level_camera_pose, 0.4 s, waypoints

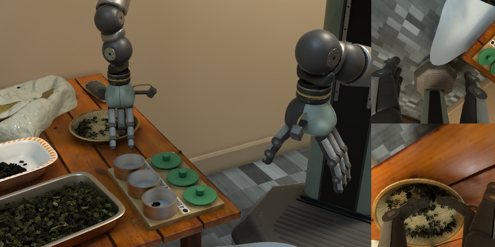R -171 714 1327, 1 100 -3, 10 -3 -99, 11, tips 0 -15 129, 23 102 129, 0 14 131, -23 103 129. L 227 562 900, 0 100 0, -85 0 53, 126, tips 0 76 145, 23 -74 147, 0 -74 147, -23 -74 147. Base. Camera 724, 0 46 89, 100 0 0
R457678582501600497510497401011t500500500i500500500m500500500r500500500 L557640475500600500415500553126t500500500i500500500m500500500r500500500 B500500500

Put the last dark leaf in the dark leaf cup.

R458680582501600497510497401011t500500499 B501500500
